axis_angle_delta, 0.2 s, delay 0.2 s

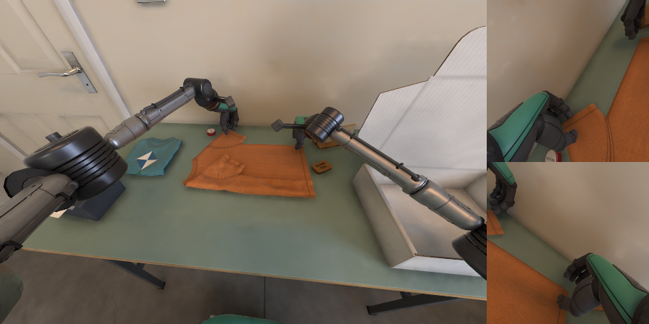R 681 -114 39, 25 -1 -97, 97 1 25, 35, tips 15 22 124, 21 72 125, 4 72 125, -13 72 122, -28 74 109. L 744 137 30, -1 0 -100, -88 48 1, 23, tips 15 -28 124, 21 -66 125, 4 -66 125, -12 -66 122, -28 -68 109. Base. Head 7 33. Camera 178 10 425, 70 10 -71, 11 -99 -2

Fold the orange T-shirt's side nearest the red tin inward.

right position: 0.0 0.0 0.0; gripper: 3.5; thumb: 0.0 0.0 0.0; index: 0.0 0.0 0.0; middle: 0.0 0.0 0.0; little: 0.0 0.0 0.0
left position: 0.1 -0.1 -1.5; gripper: 2.3; thumb: 0.0 0.0 0.0; index: 0.0 0.1 0.0; middle: 0.0 0.0 0.0; ring: 0.0 0.0 0.0; little: 0.0 0.0 0.0
